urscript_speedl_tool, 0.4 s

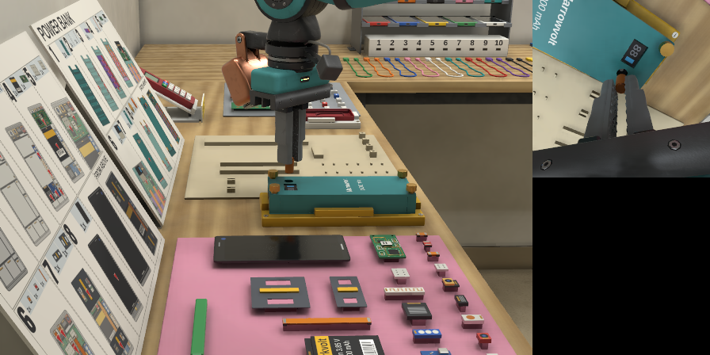R 35 306 1037, 0 100 0, -70 0 -72, 10. Camera 1208, 0 31 95, 100 -1 0

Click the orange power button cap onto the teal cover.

speedl(in_tool([0.000, 0.000, 0.003, 0.01, 0.01, -0.02]), a=5)
rq_move(254)
